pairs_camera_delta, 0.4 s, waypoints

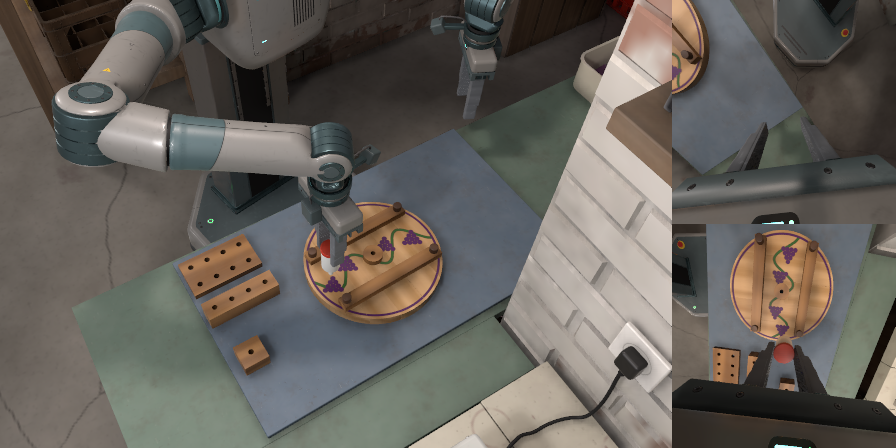R -10 46 1203, 0 58 81, 52 69 -50, 35. L 280 -263 1452, 0 58 81, -8 -81 58, 61. Base. Camera 1966, -1 -58 -81

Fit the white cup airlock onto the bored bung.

R: position x=+76 y=-51 z=+49 rotation rx=+0.3 ry=+0.3 rz=-0.2 grip=-1 | L: position x=+0 y=+0 z=+0 | base forward=+0 left=+0 turn_left=+0.0
